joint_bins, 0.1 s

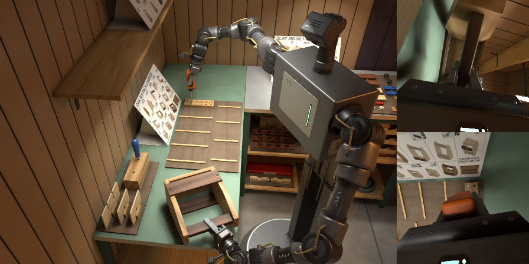R joints 101 105 -112 81 -60 1 85, 288 -781 200, 31 -10 -95, -31 -95 0, 42. L joints 36 30 -81 65 5 45 -46, 528 75 77, 27 -96 0, 0 0 100, 19. Torso joints 908. Base. Camera 822 851 1264, -25 -72 -65, -93 36 -3

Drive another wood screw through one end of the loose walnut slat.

127 127 128 126 129 129 127 73 128 128 128 128 128 128 128 0 128 128 128 128
